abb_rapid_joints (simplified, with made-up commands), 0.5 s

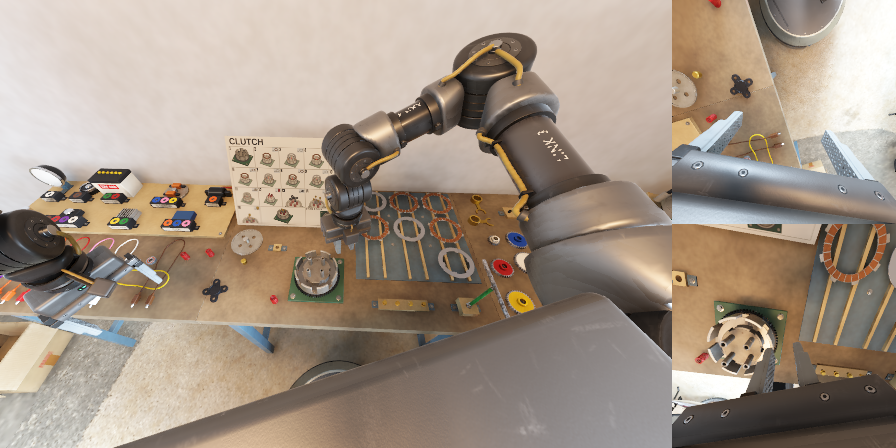R joints 102 17 -112 119 -68 1 6, 432 -128 131, 1 0 -100, 6 -100 0, 26. L joints 123 52 -127 135 -70 7 -150, 386 345 192, 0 0 -100, -68 74 0, 110. Torso joints 754. Base. Head -15 51. Camera 122 -19 640, 60 -17 -78, -26 -96 0
T_ROB_R: MoveAbsJ [102.3,17.5,-112.4,119.4,-68.1,1.0,6.3], v10, fine, tool0;
T_ROB_R: g_MoveTo 26.0;
T_ROB_L: MoveAbsJ [122.5,52.4,-126.7,134.9,-69.7,7.0,-150.1], v10, fine, tool0;
T_ROB_L: g_MoveTo 110.0;
Set_torso [754.0];
Set_base [0.0,0.0,0.0];
Set_head [-15.3,51.5];

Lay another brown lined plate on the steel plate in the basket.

T_ROB_R: MoveAbsJ [100.0,28.9,-123.9,106.7,-59.6,0.3,-73.2], v300, fine, tool0;
T_ROB_L: MoveAbsJ [122.9,52.3,-126.6,134.8,-69.9,7.5,-150.0], v10, fine, tool0;
Set_torso [750.9];
